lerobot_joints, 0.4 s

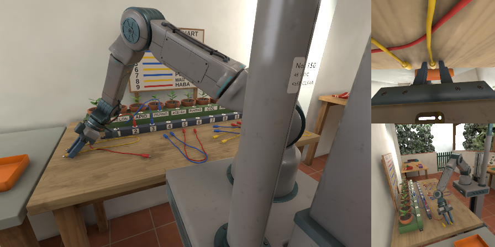R joints -45 55 -10 88 80 49 53, 467 515 16, -19 69 -70, -96 -27 -1, 25. Torso joints 508. Base. Camera -228 299 367, 88 -30 -36, -32 -95 1
{"j1.pos": -45.3, "j2.pos": 55.3, "j3.pos": -9.7, "j4.pos": 87.5, "j5.pos": 79.6, "j6.pos": 48.5, "j7.pos": 52.6, "grip.pos": 22, "t1.pos": 508.4, "forward.pos": 0.0, "left.pos": 0.0, "turn_left.pos": 0.0}

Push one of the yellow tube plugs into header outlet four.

{"j1.pos": -45.4, "j2.pos": 55.5, "j3.pos": -9.7, "j4.pos": 87.4, "j5.pos": 79.5, "j6.pos": 48.3, "j7.pos": 52.6, "grip.pos": 0, "t1.pos": 508.1, "forward.pos": -0.1, "left.pos": 0.0, "turn_left.pos": 0.0}
